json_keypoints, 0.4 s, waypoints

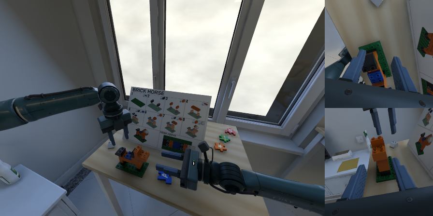R 369 15 101, 28 95 -10, 96 -28 -1, 46. L 457 200 111, -1 0 -100, 66 -75 -1, 46. Base. Camera 120 4 448, 88 4 -48, 4 -100 0
{"right": {"points": [335.4, -99.5, 113.8, 337.3, 24.3, 101.8, 400.3, 5.9, 101.1]}, "left": {"points": [457.8, 200.4, 230.7, 478.6, 175.3, 110.6, 434.5, 224.9, 110.9]}, "base": [0.0, 0.0, 0.000]}

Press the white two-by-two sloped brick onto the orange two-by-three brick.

{"right": {"points": [334.2, -95.8, 108.4, 336.1, 28.2, 99.6, 399.2, 9.8, 98.7]}, "left": {"points": [509.1, 282.0, 177.1, 516.1, 250.4, 56.9, 501.2, 315.1, 57.3]}, "base": [0.1, 0.0, 0.000]}
